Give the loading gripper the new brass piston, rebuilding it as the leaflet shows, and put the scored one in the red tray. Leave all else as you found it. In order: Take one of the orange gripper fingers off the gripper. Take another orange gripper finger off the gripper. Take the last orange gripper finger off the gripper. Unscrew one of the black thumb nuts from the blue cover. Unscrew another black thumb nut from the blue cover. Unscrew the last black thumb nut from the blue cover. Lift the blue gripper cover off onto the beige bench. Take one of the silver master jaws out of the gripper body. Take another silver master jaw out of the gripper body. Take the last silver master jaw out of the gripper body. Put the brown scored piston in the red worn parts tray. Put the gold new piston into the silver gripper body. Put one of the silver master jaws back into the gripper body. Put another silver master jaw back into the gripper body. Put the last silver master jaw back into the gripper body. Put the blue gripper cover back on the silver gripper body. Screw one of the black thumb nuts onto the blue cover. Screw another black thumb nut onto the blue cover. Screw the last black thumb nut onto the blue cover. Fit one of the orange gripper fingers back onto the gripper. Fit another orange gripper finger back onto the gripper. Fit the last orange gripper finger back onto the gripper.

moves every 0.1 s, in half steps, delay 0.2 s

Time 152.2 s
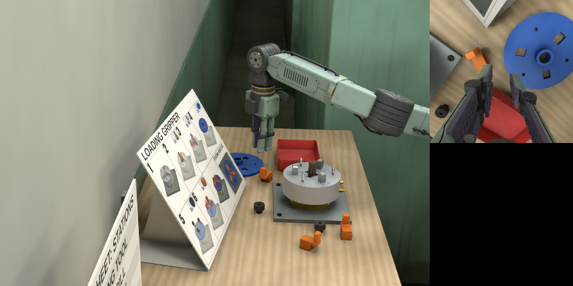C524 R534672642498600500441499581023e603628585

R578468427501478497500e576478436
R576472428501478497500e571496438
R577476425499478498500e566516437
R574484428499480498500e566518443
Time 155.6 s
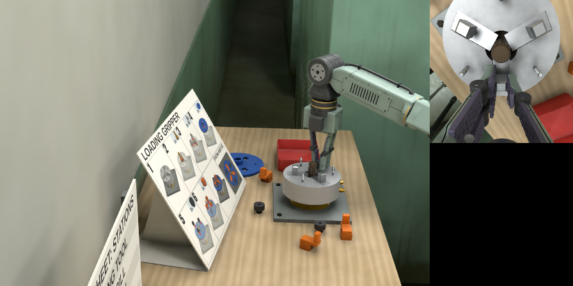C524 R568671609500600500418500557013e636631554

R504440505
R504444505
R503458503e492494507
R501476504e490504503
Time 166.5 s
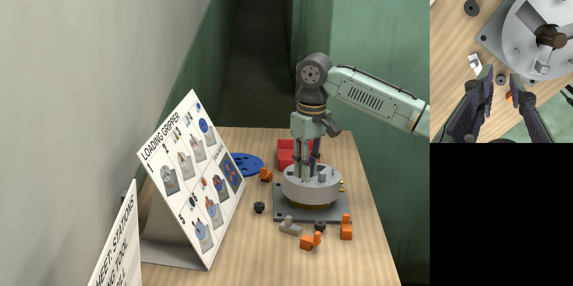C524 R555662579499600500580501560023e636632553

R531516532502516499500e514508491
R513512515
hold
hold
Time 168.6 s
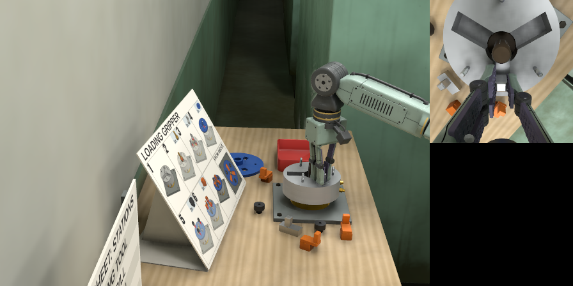C524 R566671591499600500590500543014e643634549

hold
hold
hold
R500486500e499488504
R500472500e500482506
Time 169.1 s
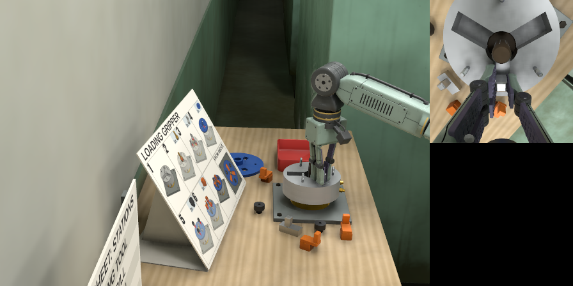C524 R566671591499600500590500543013e643634549

R501452497e499474511
R503440495e500470513
R503442495e499474511
R503456495e499480509
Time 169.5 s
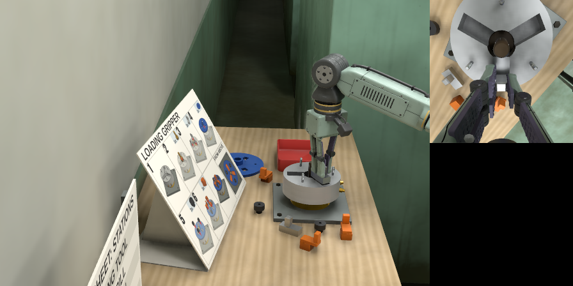C524 R566664590500600501590500543013e643631551

R501478497e499488504
hold
R500498500
hold
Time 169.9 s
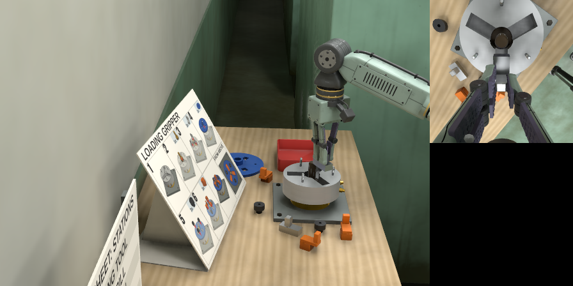C524 R567657590500600500590500543013e643626552

R497498499
R488492495
R474488489500498500500
R447492477500496500500
R420500467500496500500
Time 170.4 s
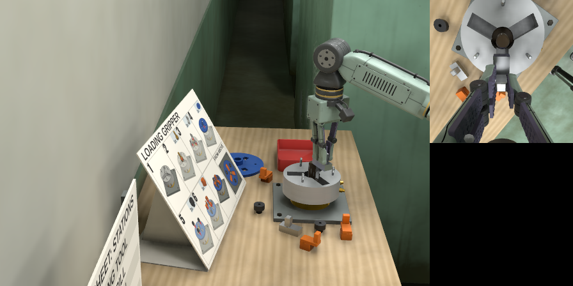C524 R566656589500600500590500543013e642626553

R403514459500494500500e433506534
R399528459498494501500e432510536
R403542459499494503500e433520534
R411556463499494503500e438530530
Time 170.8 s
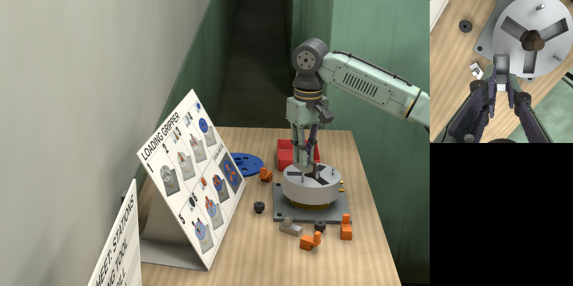C524 R551656583501600501589499546013e631627558

R422576466499494503500e447538523
R437588472499494503500e459544515
R459592482499494503500e477546501
R478588490e491546490
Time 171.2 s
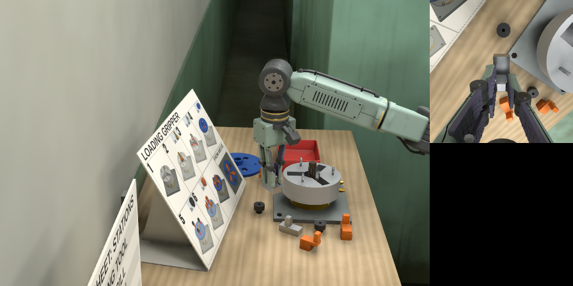C524 R533667575501600501587499550013e618632565

R493566498499498503500e504530486
R499544498
R500524500
R500516500500500500514
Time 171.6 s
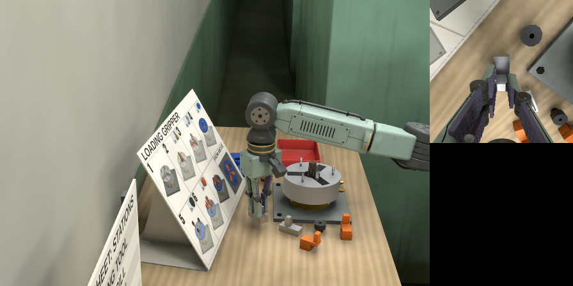C524 R527683573500600501585500552013e615641564

R500506500500500500511
hold
hold
hold
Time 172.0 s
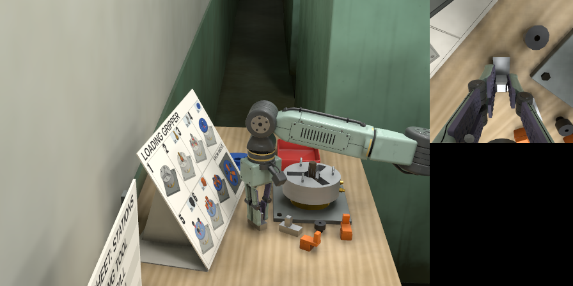C524 R527689573499600500585500553020e615643563

hold
R500486500
R500470500500500500505
R504440505500498500500
R512420511
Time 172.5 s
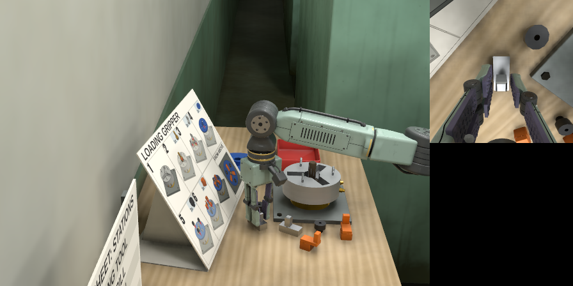C524 R527688573499600500585500553025e615643563

R531412524500496500500e516450503
R550420539500494500500e532454490
R567434552499494498500e545458482
R576450562501494497500e550468478
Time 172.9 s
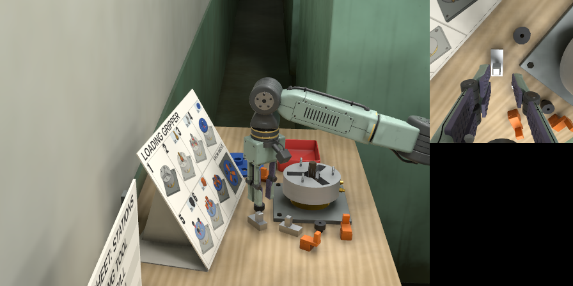C524 R530673575499600501584500554030e617636565

R582464566501494497500e552472477
R584474566502494499500
R583484564502494499500
R578494559501494497500
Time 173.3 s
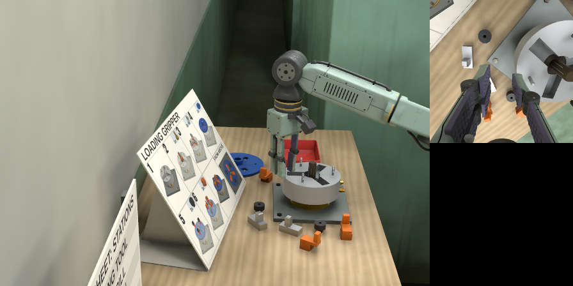C524 R544662587499600500582501558030e627628560

R556502545e528492489
R534508529501498497500
R517508514
hold
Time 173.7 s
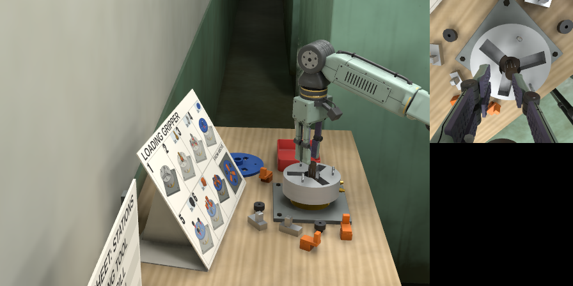C524 R559660598499600500580501561030e635626556

hold
R500510500
R500522500
R500534500
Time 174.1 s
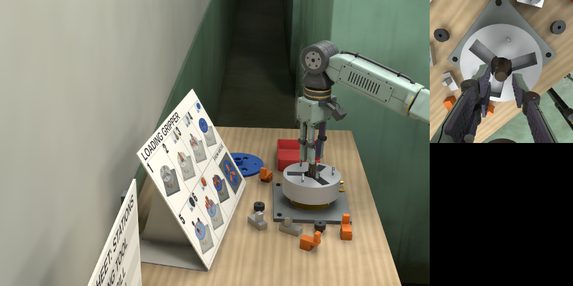C524 R562661600500600500579500561030e636626556

R500538500
R500532500
R500524500e503504497
Re504500499
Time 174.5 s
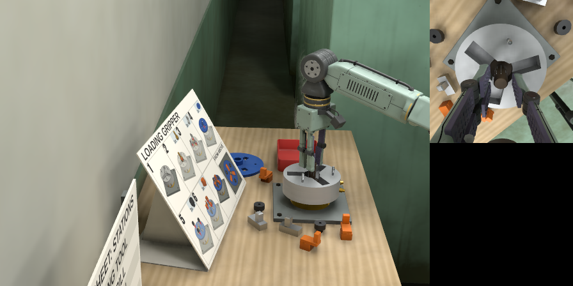C524 R562667601500600500579500561030e636629555

hold
hold
R500500500500500500480
hold
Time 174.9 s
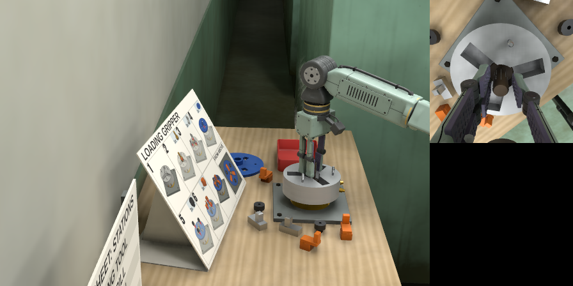C524 R562670601500600500579500561030e636630554

hold
hold
hold
hold
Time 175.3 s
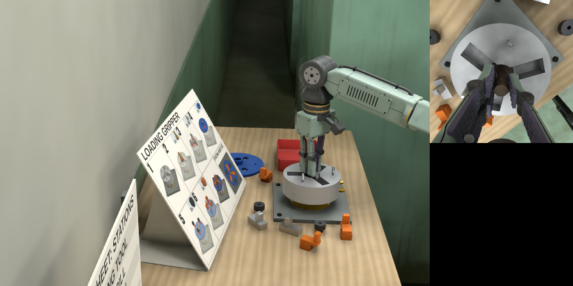C524 R562670601500600500579500561019e636630554

hold
hold
hold
hold
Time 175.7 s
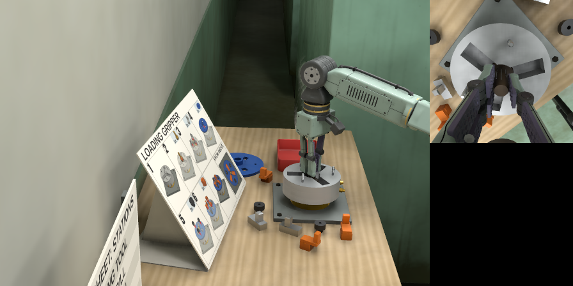C524 R562670601500600500579500561018e636630554

R500488500
R500476500
R500462500
R500454500
R500446500
R500444500
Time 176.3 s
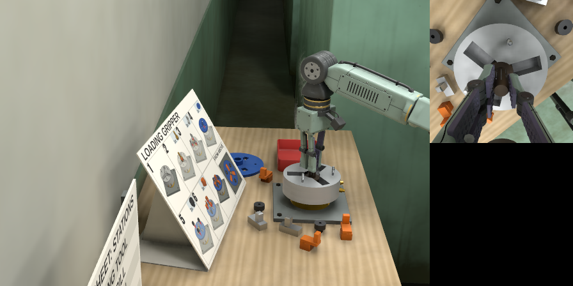C524 R562667601500600500579500561018e636629555

R500452500
R500464500
R500480500
hold
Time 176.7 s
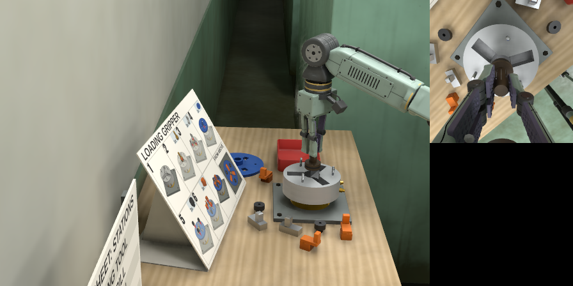C524 R562656600500600500579500561018e635625557

hold
hold
R501492510e490506501
R501486523500498500500e483506505
R499488551500496500500
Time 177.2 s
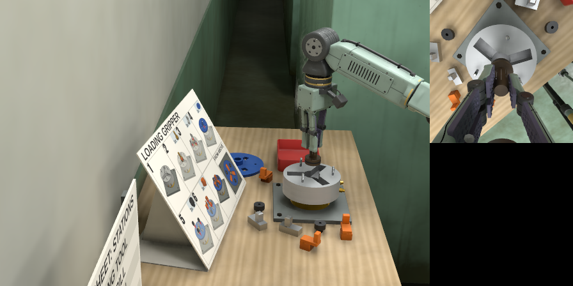C524 R562653600500600500579500561018e635624558

R499496576500496500500e462498525
R499504595500496500500e455500529
R498512601500494500500e454496533
R501518602500494500500e457492537
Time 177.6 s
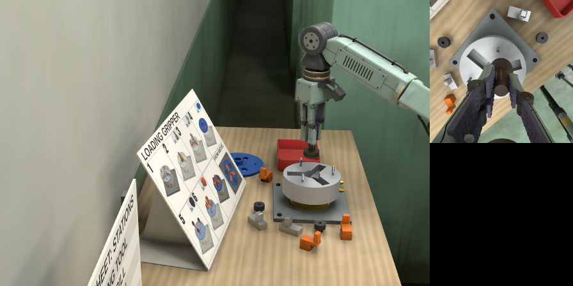C524 R562651608500600500578500563018e629624561

R501522602500494500500e458490540
R498526601501494502500e457492543
R498528599503494501500e456494545
R498532601502494499500e455496550
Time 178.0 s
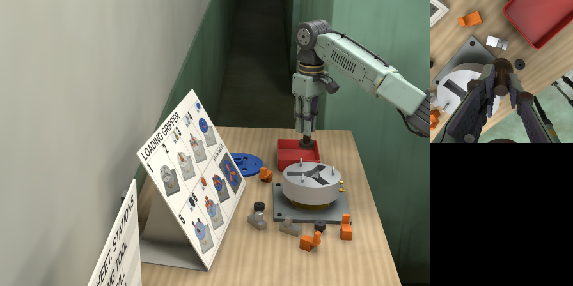C524 R562655631500600500575500566018e620623569

R500534601500494500500e454498554
R500536592e457502551
R501538582501496502500e463504547
R500532552e477506528
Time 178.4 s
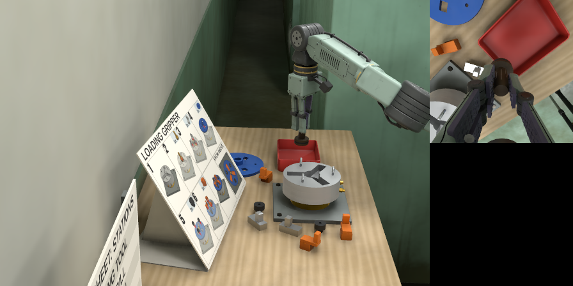C524 R561661649500600500573500569018e610622579

R498524528e486508515
R499512511502498499500e495506504
hold
hold
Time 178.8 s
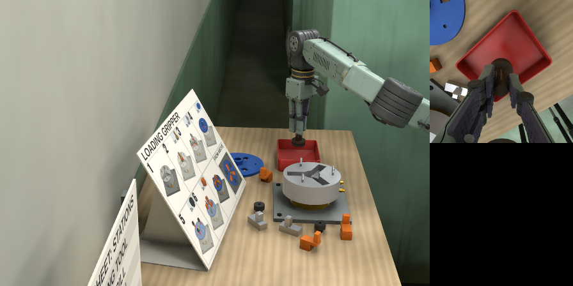C524 R561669664499600500571501570018e604623586

hold
hold
R500510500
R500522500
R500538500
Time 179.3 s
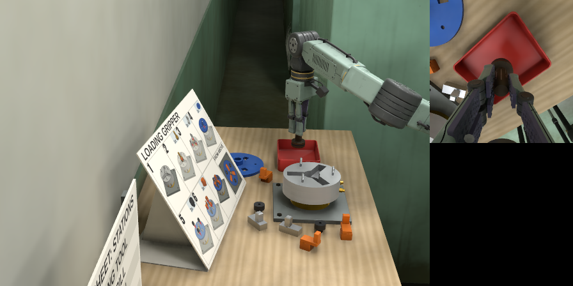C524 R561670665500600501570500571018e604623586

R500546500
R502542499e496516493
R502530499e498508494
R499518498e499506496
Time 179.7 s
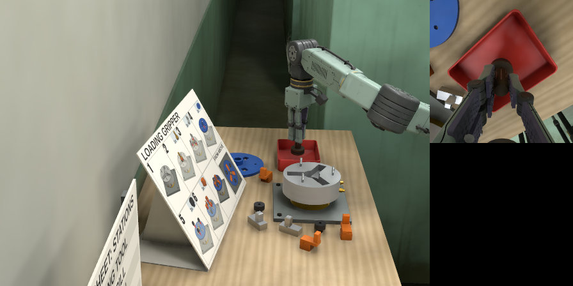C524 R561677665500600500570500571018e603627585

R499512498500500500515e499504498
R500504500500500500514
hold
hold
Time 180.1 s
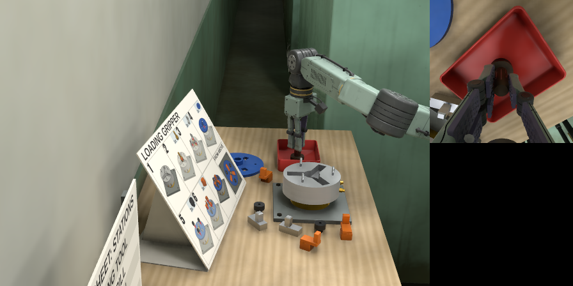C524 R561682665500600501570500571018e603628585

hold
hold
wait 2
R500488500
R497472499
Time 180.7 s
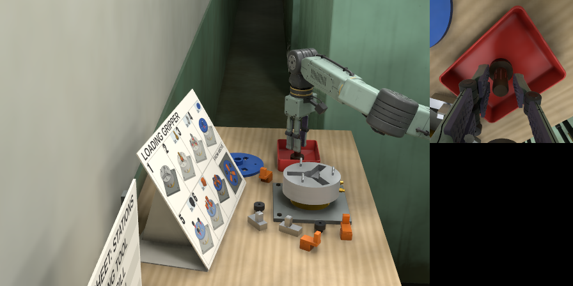C524 R561682665500600501570500571032e603628585

R485454499
R465448496500498500503
R435462493500496500503e487490531
R407482492500494500503e477500541
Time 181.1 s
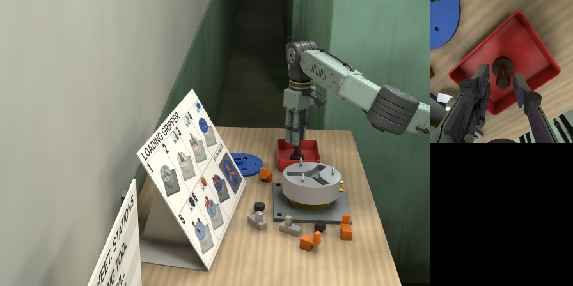C524 R560677665500600501570500571032e603627585

R394498490500494500495e468510550
R392504490500496500500e465516555
R389504489499494503500e465518561
R389506489499494503500e465518570
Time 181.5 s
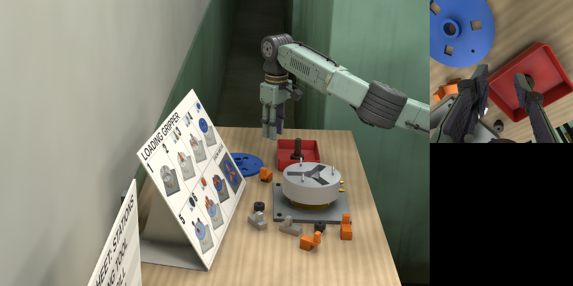C524 R541672663501600501568499574033e599627593

R396506491499494503500e469518575
R407506492e473518580
R431506495499496504500
R453506496
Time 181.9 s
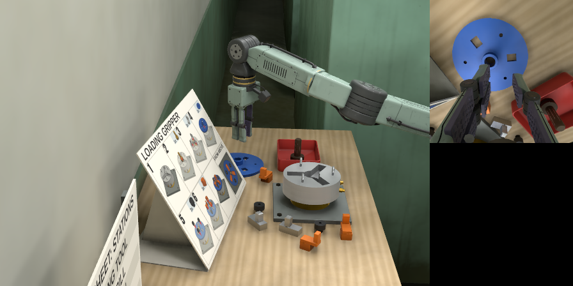C524 R519672661501600501565499576030e591630608

R476502497
hold
hold
hold
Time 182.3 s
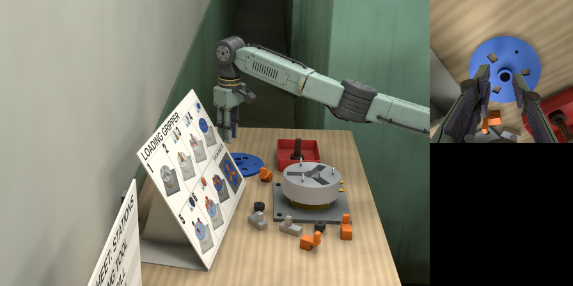C524 R511673660500600501564499577030e588633619

B504500500
B515501500
B531502500
B546504500
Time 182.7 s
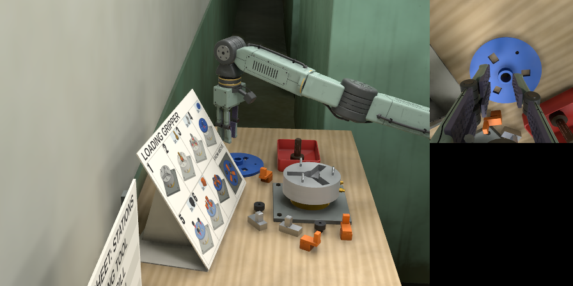C524 R510673660499600500564500577030e588633619

R496506501499500498500 B555505500
B558505501
B553505501
B545504500
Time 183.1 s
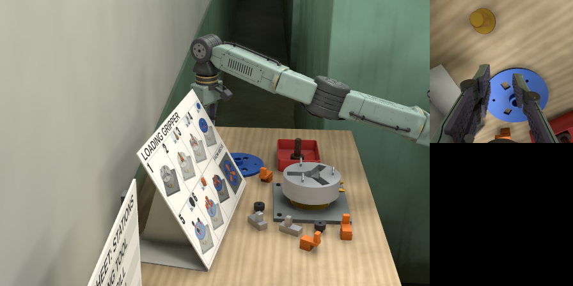C524 R494673665499600500564500577030e572633624

B532503500
B516501500
hold
hold
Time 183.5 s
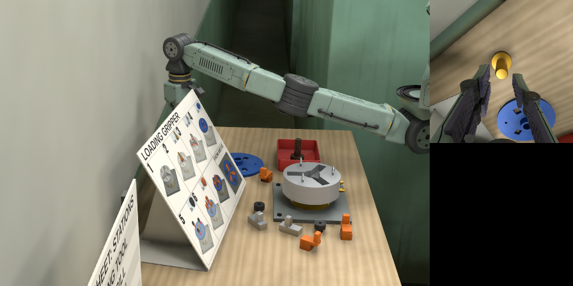C524 R475674671500600500563500577030e554633630

hold
hold
hold
hold
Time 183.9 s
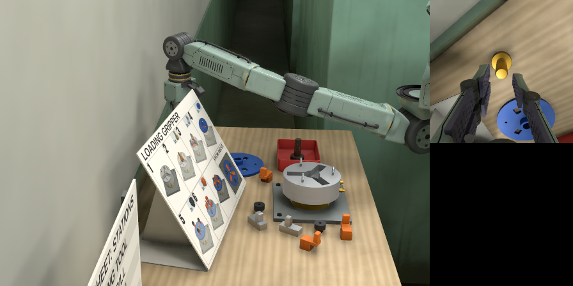C524 R475673671500600500563500577030e553633630

hold
hold
R499510503
R497522505
R497538505
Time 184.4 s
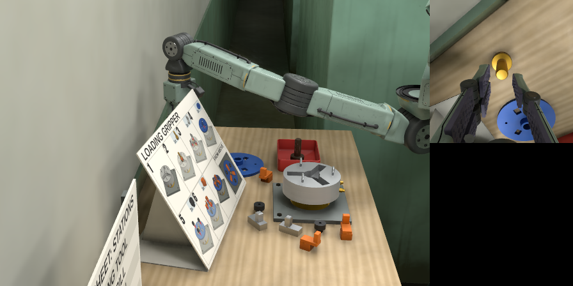C524 R475673671500600500563500577030e553633630

R499544503
R500536500
R500524500
hold
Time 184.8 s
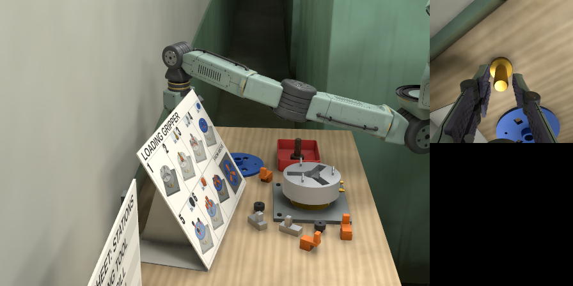C524 R475680672500600500563500577030e552636628

R500504500
hold
R500500500500500500479
hold
hold
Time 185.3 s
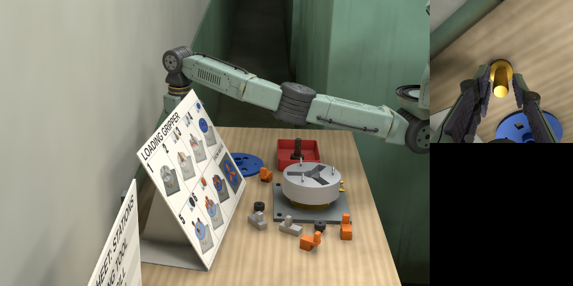C524 R475683672500600500563500577030e552638627

hold
hold
hold
hold
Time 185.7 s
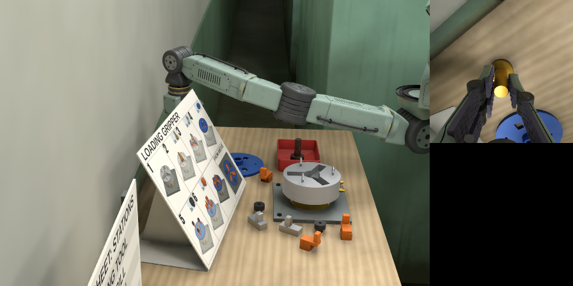C524 R475683672500600500563500577019e552638627

hold
hold
hold
R500492500
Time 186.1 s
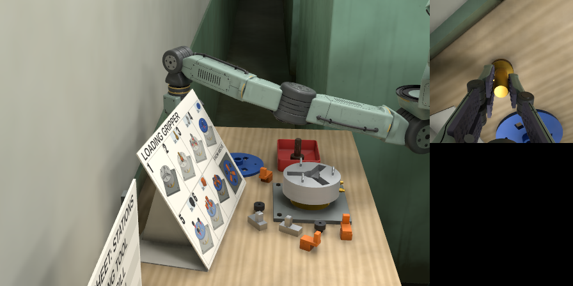C524 R475683672500600500564500577018e552638627

R500482500
R500466500
R500458500
R500462500
R500472500
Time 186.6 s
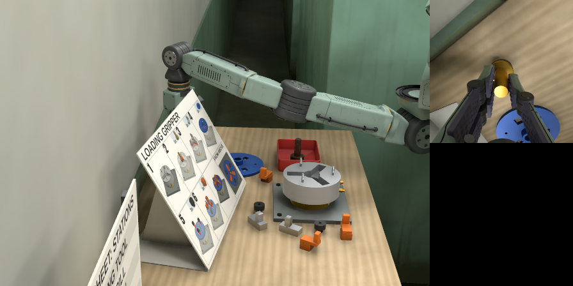C524 R475680672500600500563500577018e552637628

R502484499
hold
R500498500
hold
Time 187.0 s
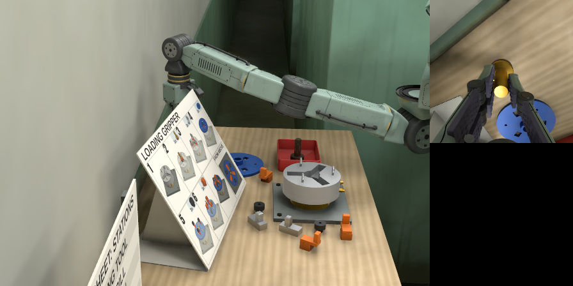C524 R475674672500600500563500577018e552635631

B499500500
B491499500
B477498500
B460497500
B448496500
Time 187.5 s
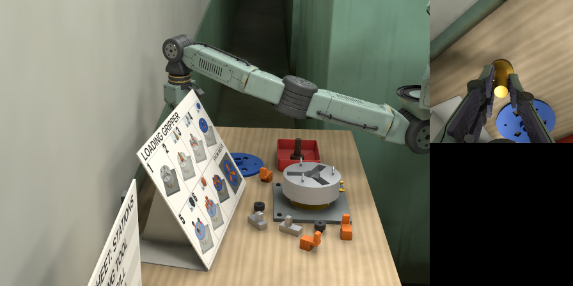C524 R476675671500600500563500577018e553635630

B442495500
B443495499
B449496499
B460497500
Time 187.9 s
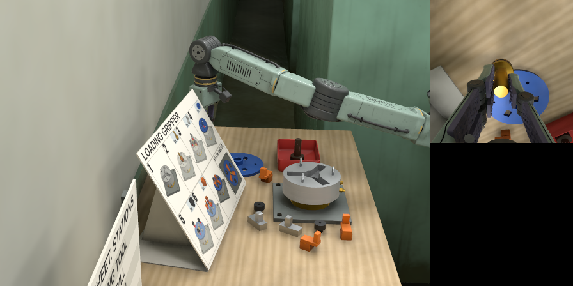C524 R497674665500600500563500577018e572635625

B478498500
hold
hold
hold
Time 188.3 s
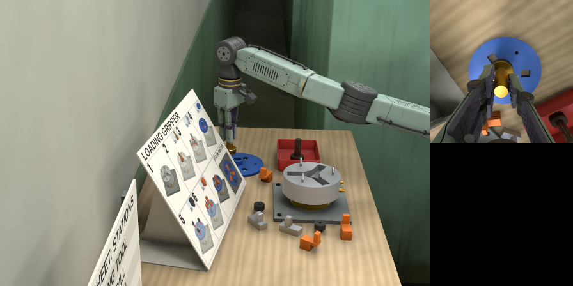C524 R511674660499600500564500577018e588635619

hold
hold
hold
hold
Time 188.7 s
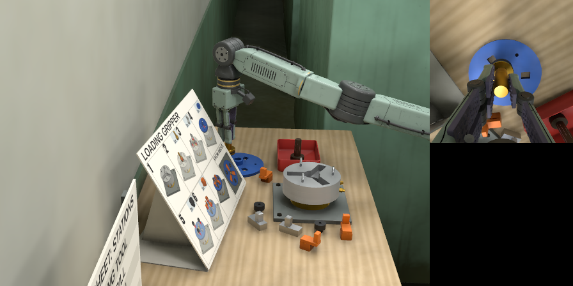C524 R510674661500600500564500577018e588635620

hold
R506488494
R515478483500502500500
R532466463500504500500
R547460443500506500500
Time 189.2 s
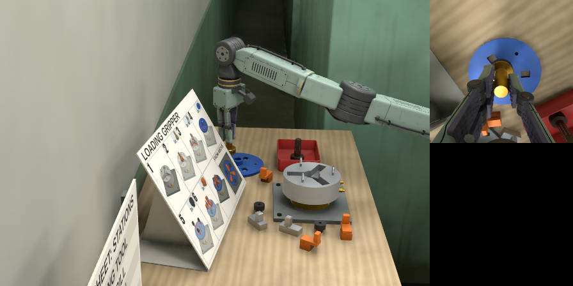C524 R511673660500600500564500577018e588634619

R559458429500506500500e538472402
R566458423501506497500e545472404
R569460419501506497500e550474407
R570462421501508497500e553480414
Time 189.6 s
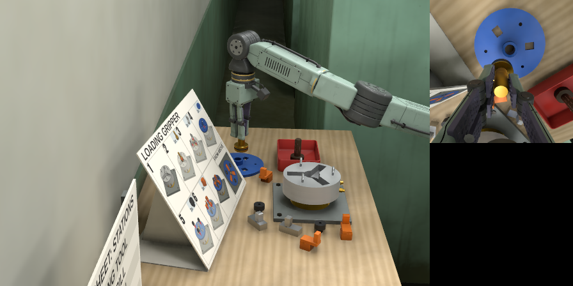C524 R521666648498600500567501575018e593630604

R570464421499508498500e558482419
R569466419499506498500e560484424
R569468419499506498500e563486428
R571470419499508498500e566492431
